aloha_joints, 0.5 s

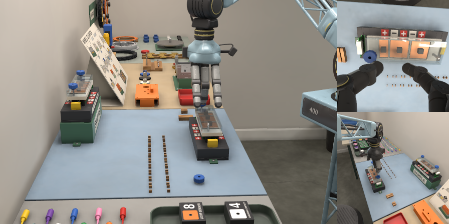R joints 99 58 95 129 -60 72 -44, 456 -246 149, 2 3 -100, 34 94 4, 34, tips 0 -30 175, 30 121 160, 0 28 178, -30 122 159. Torso joints 476. Camera 1044 862 558, -37 -86 -35, -92 39 0
[1.734, 1.010, 1.654, 2.248, -1.052, 1.260, -0.761, 0.22, 0.000, -0.030, 0.175, 0.030, 0.121, 0.160, 0.000, 0.028, 0.178, -0.030, 0.122, 0.159, 0.476]

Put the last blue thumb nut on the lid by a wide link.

[1.402, 1.073, 1.656, 2.226, -1.107, 1.326, -1.124, 0.26, 0.000, -0.032, 0.175, 0.030, 0.124, 0.157, 0.000, 0.030, 0.178, -0.030, 0.126, 0.156, 0.476]
